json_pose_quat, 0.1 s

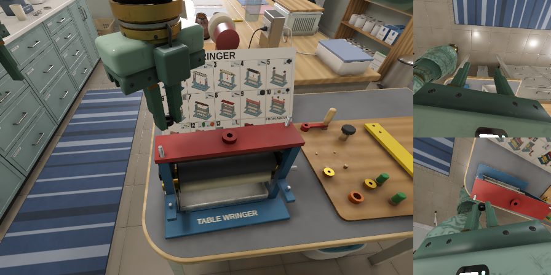R 403 96 305, 0 0 -100, 74 -67 0, 16. L 495 465 286, 0 1 -100, 100 5 0, 54. Base. Head 7 45. Camera 178 11 498, 70 8 -71, 12 -99 0
{"right": {"position": [0.403, 0.096, 0.305], "rotation": [0.001, 0.914, 0.406, 0.001], "gripper": 0.016}, "left": {"position": [0.495, 0.465, 0.286], "rotation": [0.004, -0.689, -0.725, -0.001], "gripper": 0.054}, "base": [0.000, 0.000, 0.000], "head": [0.117, 0.791]}

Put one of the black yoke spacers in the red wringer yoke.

{"right": {"position": [0.404, 0.095, 0.305], "rotation": [0.001, 0.914, 0.406, 0.000], "gripper": 0.000}, "left": {"position": [0.496, 0.464, 0.286], "rotation": [0.005, -0.689, -0.725, -0.001]}, "base": [-0.010, 0.020, -0.029]}
